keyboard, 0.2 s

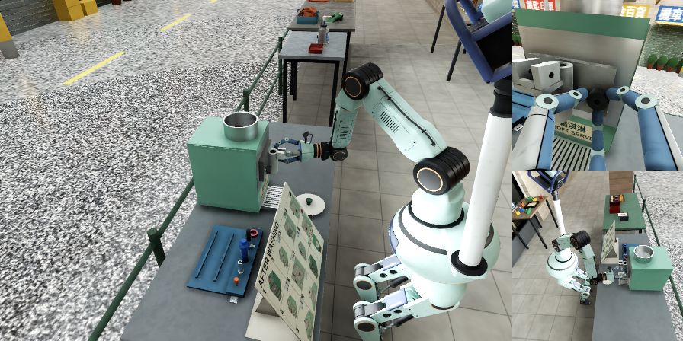R 59 766 1159, -100 0 0, 0 39 92, 32, tips 0 -25 147, 21 11 146, -20 12 145. Base. Camera 1714, -2 59 80, 100 4 0

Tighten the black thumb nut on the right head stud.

> w1 i26 middle 1 -1 -1
